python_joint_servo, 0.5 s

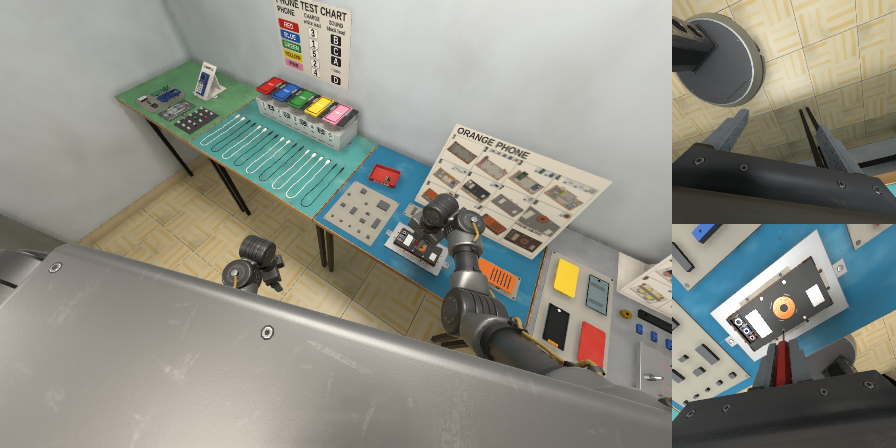R joints 27 -3 1 65 -56 -94 -84, 545 -172 98, 0 0 -100, -65 -76 0, 16. L joints -14 -7 17 110 -25 -96 -46, 309 287 63, 0 0 -100, 80 60 0, 94. Torso joints 945. Base. Camera 116 17 841, 50 13 -86, 26 -97 0
right.servo_j([0.470, -0.053, 0.016, 1.137, -0.970, -1.633, -1.460])
right.gripper.move(0.016)
left.servo_j([-0.238, -0.121, 0.298, 1.926, -0.439, -1.670, -0.803])
left.gripper.move(0.094)
torso.move(0.945)
base.move(0.000, 0.000, 0.000)

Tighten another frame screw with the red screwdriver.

right.servo_j([0.518, -0.011, -0.042, 1.051, -1.161, -1.557, -1.715])
right.gripper.move(0.000)
left.servo_j([-0.238, -0.121, 0.299, 1.926, -0.439, -1.670, -0.804])
